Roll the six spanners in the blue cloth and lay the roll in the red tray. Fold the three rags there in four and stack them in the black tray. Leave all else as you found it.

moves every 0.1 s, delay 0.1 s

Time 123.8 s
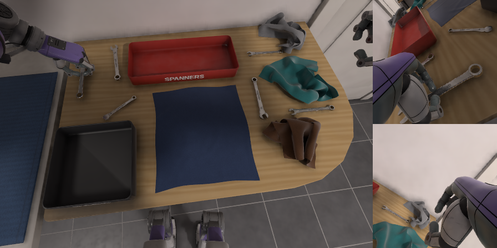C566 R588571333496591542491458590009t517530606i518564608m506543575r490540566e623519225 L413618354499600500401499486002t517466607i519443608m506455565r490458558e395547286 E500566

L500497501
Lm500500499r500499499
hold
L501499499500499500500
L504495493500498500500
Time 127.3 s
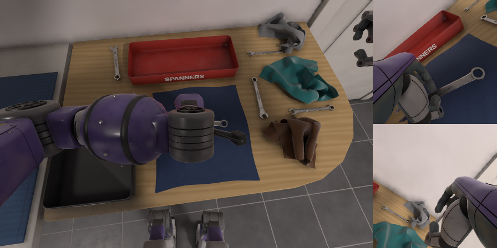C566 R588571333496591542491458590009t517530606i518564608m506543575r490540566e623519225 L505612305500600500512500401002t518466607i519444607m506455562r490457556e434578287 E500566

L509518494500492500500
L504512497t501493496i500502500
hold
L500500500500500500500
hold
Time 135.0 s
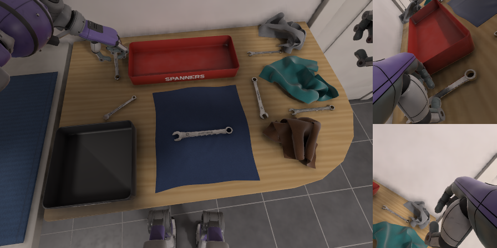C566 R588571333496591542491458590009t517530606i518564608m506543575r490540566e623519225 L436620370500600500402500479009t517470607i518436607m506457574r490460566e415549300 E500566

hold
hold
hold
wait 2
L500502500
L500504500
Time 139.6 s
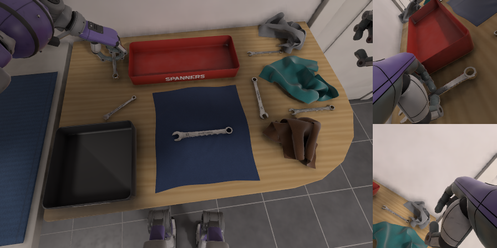C566 R588571333496591542491458590009t517530606i518564608m506543575r490540566e623519225 L436618370500600500402500479001t518466606i518443608m506456566r490459559e414549299 E500566

L500494500
L500497500t501494497i501505497m500500499r500499499
hold
Lt501493497m500499498r500499498
L500499499
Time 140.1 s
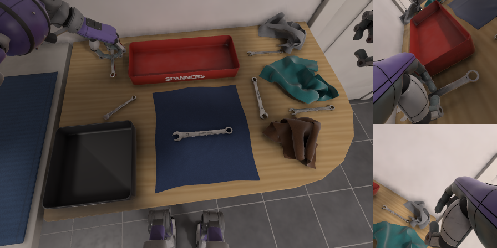C566 R588571333496591542491458590009t517530606i518564608m506543575r490540566e623519225 L436617370500600500402500479001t517466607i519445607m507456564r490458557e412548299 E500566

L496496493
L492492485500499500500
L490487475500498499500
L491483467500497499500
L496484464499494500500i500503499r500499499e458487464
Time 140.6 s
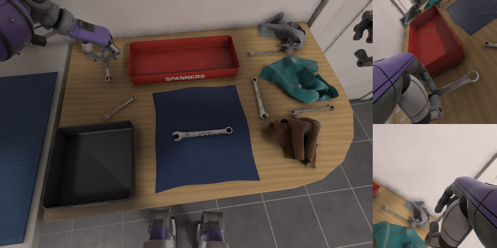C566 R588571333496591542491458590009t517530606i518564608m506543575r490540566e623519225 L433612361500600501403500476001t517466608i519445607m507455563r490457557e397546288 E500566

L504484464499490500500e463485464
L513486464500488499500e470486467
L519487464500486499500
L525489464499485499500
L528491468499485499500
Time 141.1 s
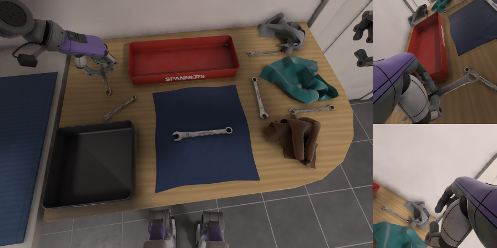C566 R588571333496591542491458590009t517530606i518564608m506543575r490540566e623519225 L441604340500600500412500452001t517466608i519445607m507455563r490456556e382539271 E500566

L530494471499485499500
L529497475499485500500
L530499476499484500500
L530500479499484500500
L531501482498484500500
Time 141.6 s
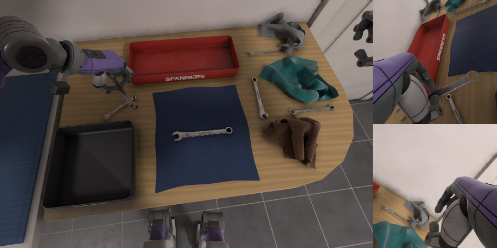C566 R588571333496591542491458590009t517530606i518564608m506543575r490540566e623519225 L455603328499600499427499432001t517466608i519445607m507455563r490456556e380539268 E500566

L532501484498484501500
L534500485499484501500
L533501485499484501500e519519521
L534501485499483501500e524521524
L534501485499484501500t501493495i500502500e528523525
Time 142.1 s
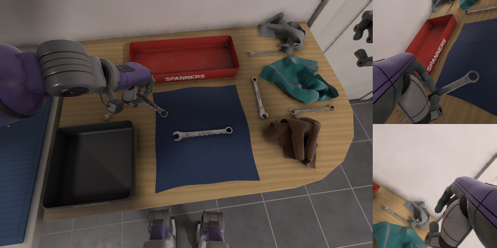C566 R588571333496591542491458590009t517530606i518564608m506543575r490540566e623519225 L472604320498600496450496414001t517466608i519445607m507455563r490456556e388548277 E500566

L534501485498484500500e533525524
L532502484498484501500e536526522
L531503483499484501500e539526520
L530504482499484501500e542525518
L530505480498484501500
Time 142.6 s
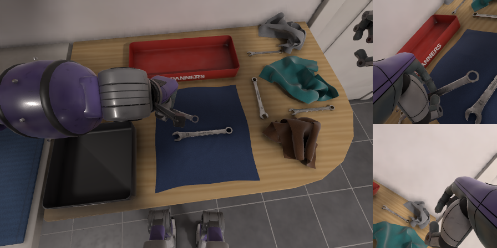C566 R588571333496591542491458590009t517530606i518564608m506543575r490540566e623519225 L489605311499600493477493403001t517465607i519444608m507455563r490456556e408562288 E500566

L530507479497485501500
L530510478497485500500
L528512478498484500500
L525515480498484500500
L522517483498485501500
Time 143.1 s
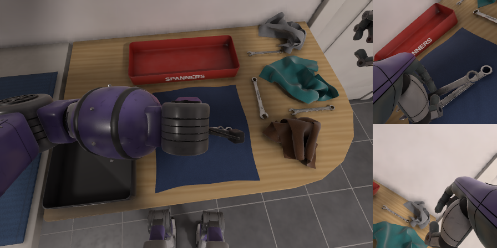C566 R588571333496591542491458590009t517530606i518564608m506543575r490540566e623519225 L503610300502599489506489401001t517465607i519444608m507455563r490456556e430575289 E500566

L516519488499488501500e527514493
L510518493500492500500
L505512497500496500500
L501504499
hold
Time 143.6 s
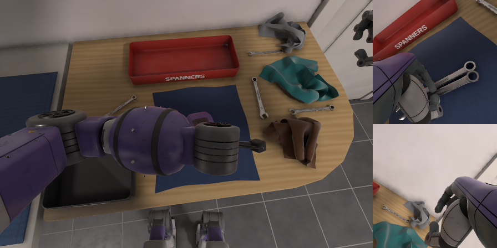C566 R588571333496591542491458590009t517530606i518564608m506543575r490540566e623519225 L508617296502599488519488403001t517465607i519444608m507455563r490456556e438580286 E500566

hold
L500500500
L500502500
L500504500
L500506500
L500506500
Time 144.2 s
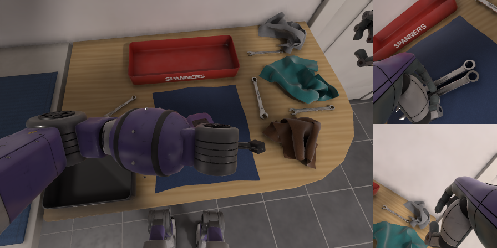C566 R588571333496591542491458590009t517530606i518564608m506543575r490540566e623519225 L509619296502599488519488403001t517465607i519444608m507455563r490456556e438580285 E500566

L500506500
L500505500
hold
L500500500
hold
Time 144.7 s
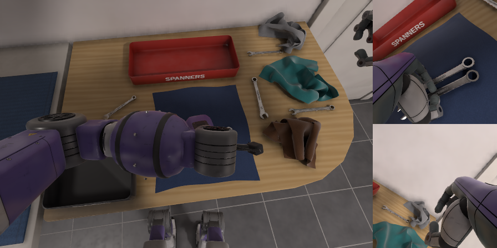C566 R588571333496591542491458590009t517530606i518564608m506543575r490540566e623519225 L509621296502599488519488403001t517465607i519444608m507455563r490456556e438581285 E500566

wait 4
Lt501495497
L500500500500499500500t500498499i500501500
Lt500501500i500499500
L500500500500500500500t500501500i500498500
Lt500502500i500498500
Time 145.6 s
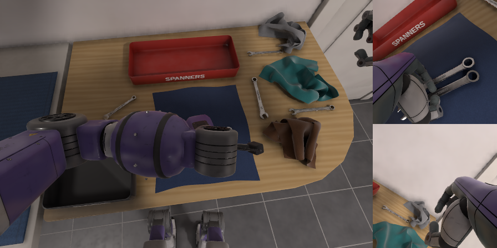C566 R588571333496591542491458590009t517530606i518564608m506543575r490540566e623519225 L509620296502599488519488403002t517466607i519443608m507455563r490456556e438581285 E500566

Lt500503500i499497500
Lt500504500i499495500m500501503r500501503
Lt500502500m500501504r500502504
hold
Li500498500m500500502
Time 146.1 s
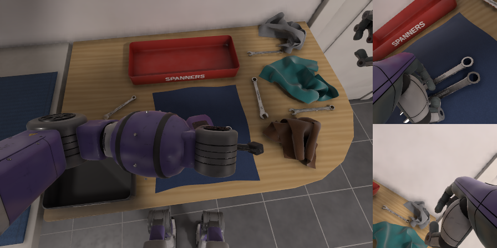C566 R588571333496591542491458590009t517530606i518564608m506543575r490540566e623519225 L509620296502599488519488403008t517470607i518438608m507456566r490458559e438581285 E500566

hold
hold
hold
L500491500i499499500m500500501r500500501
L500481501m500501503r500501503e503482521
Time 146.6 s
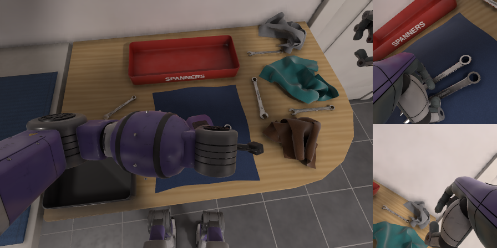C566 R588571333496591542491458590009t517530606i518564608m506543575r490540566e623519225 L508620296502599488519488403008t517469607i518437608m506456568r490458560e438581285 E500566

L497478503501498500500m500501505r500501505e503464537
L491480507502496501500e500457537
L481483514502493501500i500501500m500500503r500500503e489459529
L471487521501492501500e478463520
L463490527502492501500e468460516
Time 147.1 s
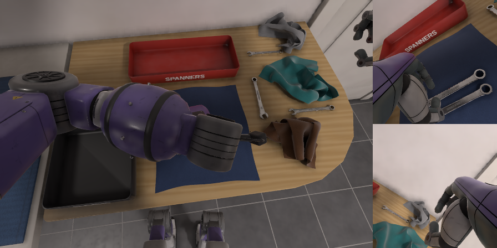C566 R588571333496591542491458590009t517530606i518564608m506543575r490540566e623519225 L503610301503600491526491404008t517470607i518436608m507457573r490459565e434562300 E500566

L459492529502492501500e463462509
L459495527502492501500e463474499
L461497523502491501500e465485493
L461500519502490501500e468491489
L462501517502490501500e472492488
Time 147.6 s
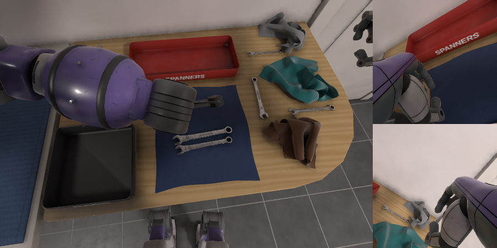C566 R588571333496591542491458590009t517530606i518564608m506543575r490540566e623519225 L482607314502600496541495409008t517470607i518437608m507457574r490459566e415549300 E500566

L461502516502489502500
L460503515502489502500
L460505513502489501500
L461506510502489501500e477494484
L463509507501490501500
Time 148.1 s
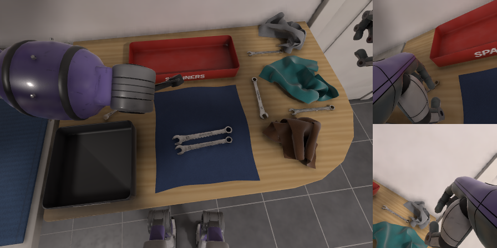C566 R588571333496591542491458590009t517530606i518564608m506543575r490540566e623519225 L459609323501600499560499420008t517470607i518437608m507457574r490459566e401546292 E500566

L464513506501491501500
L472515503500493500500
L479513501500495500500
L490507501
hold
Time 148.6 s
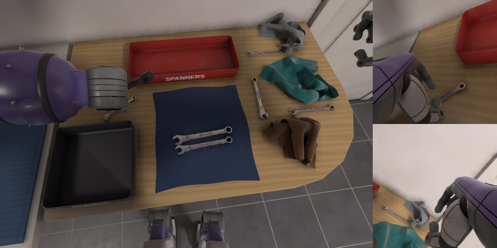C566 R588571333496591542491458590009t517530606i518564608m506543575r490540566e623519225 L446615325500600500568500427008t517470607i518437608m507457574r490459566e394546285 E500566

L500500500
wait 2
R499500500500500501500 L500500500
R498501499499501504500
R496502499498502507500
R493502498496503511500
